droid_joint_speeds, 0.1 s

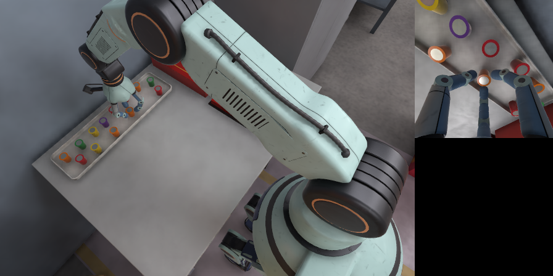R joints -1 54 73 0 46 77, 601 15 818, 0 0 -100, 24 -97 0, 31, tips 0 -23 147, 21 12 146, -20 12 146. Torso joints 285. Base. Camera 84 231 1514, 30 -37 -88, -79 -61 -1

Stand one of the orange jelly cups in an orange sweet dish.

[0.00, 0.02, -0.01, 0.00, -0.01, 0.00, 0.94, 0.000, 0.000, 0.000, 0.000, 0.000, 0.000, 0.000, 0.000, 0.000, 0.000, 0.000, 0.000, 0.00]
